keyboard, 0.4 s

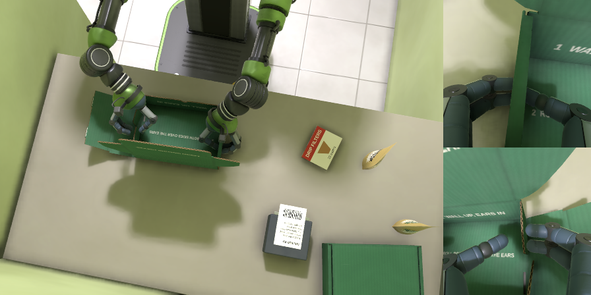R -252 1297 282, 5 70 -71, -99 13 5, 22, tips 0 -20 130, 12 19 130, -12 19 130. L -9 1366 242, -5 80 -60, -100 1 10, 4, tips 0 10 127, 12 -11 129, -12 -11 130. Base. Camera 1383, 0 98 18, 100 0 0

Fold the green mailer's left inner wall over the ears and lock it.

R> a6 r16 w6 i5 e1 l6 z18 thumb 0 -1 0 index 0 1 0 L> d5 r5 s3 i1 e1 x4
